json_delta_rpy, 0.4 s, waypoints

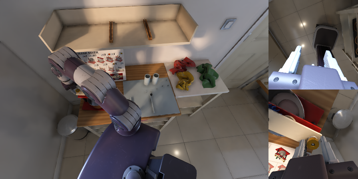R 528 -288 195, 0 -1 -100, 50 86 -1, 38. L 261 250 293, 0 0 -100, 0 -100 0, 60. Base. Head -67 58. Camera -30 -63 895, 21 -49 -85, -92 -40 0

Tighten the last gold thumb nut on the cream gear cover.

{"right": {"position": {"x": -0.4, "y": -0.2, "z": 0.0}, "rotation": {"roll": 0.2, "pitch": -0.4, "yaw": 2.9}, "grip": 0.26}, "left": {"position": {"x": 0.1, "y": 0.1, "z": 0.0}}, "base": {"forward": 0.2, "left": 0.0, "turn_left": 0.0}, "head": {"pan": 0.1, "tilt": 0.0}}
